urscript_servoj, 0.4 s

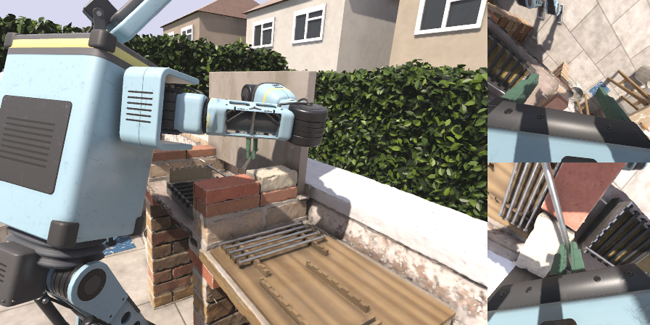R joints 99 68 -71 121 92 -100 39, 399 -326 260, -1 0 -100, -25 97 0, 9. L joints 129 67 -78 124 115 -110 63, 342 308 400, 0 0 -100, 0 100 0, 110. Torso joints 464. Base. Camera -538 -707 506, 89 39 -26, 41 -91 5
servoj([1.7327, 1.1815, -1.2479, 2.1173, 1.6034, -1.7507, 0.6779]) # right
rq_move(234) # right
servoj([2.2554, 1.1730, -1.3579, 2.1705, 2.0089, -1.9235, 1.0939]) # left
rq_move(0) # left
set_torso([0.464])
set_base([0.000, 0.000, 0.0000])

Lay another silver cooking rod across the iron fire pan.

servoj([1.7590, 0.8092, -1.2700, 1.8814, 1.5295, -1.7909, 0.5293]) # right
rq_move(254) # right
servoj([2.2547, 1.1745, -1.3579, 2.1708, 2.0089, -1.9226, 1.0928]) # left
